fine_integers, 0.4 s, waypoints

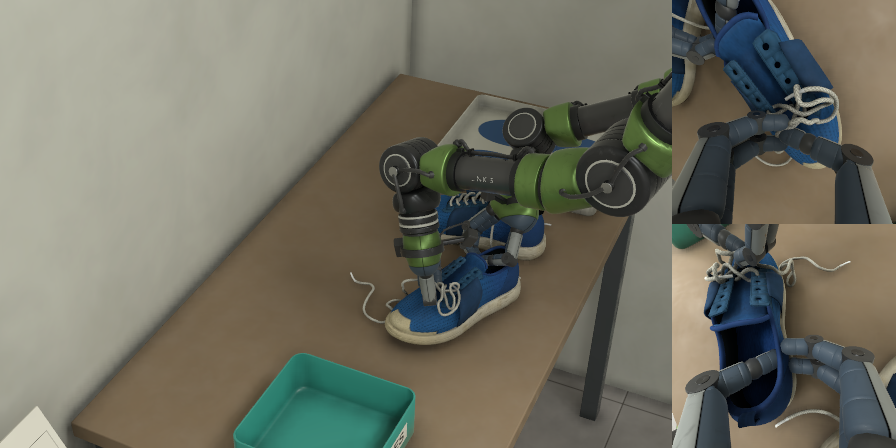R 486 20 56, 37 55 -75, 83 -56 0, 1, tips 0 -10 128, 12 6 129, -12 11 130. L 520 130 73, -2 -33 -94, -43 86 -29, 0, tips 0 3 128, 12 -4 130, -12 -2 129. Base. Camera 23 1438 1213, 37 -72 -59, -89 -45 -1
48590,2000,5640,-23524,-12436,-8928,70,0,-955,12812,1151,571,12943,-1152,1080,13029,52035,12986,7293,6578,-29347,4908,0,0,343,12779,1152,-369,12977,-1152,-226,12885,0,0,0

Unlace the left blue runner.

48261,1627,4815,-23433,-12529,-9079,0,0,754,11617,1151,-448,12285,-1152,-331,12167,55070,15401,13572,4631,-32960,4416,0,0,-1060,11674,1151,796,12210,-1152,926,12190,-4,-7,-4
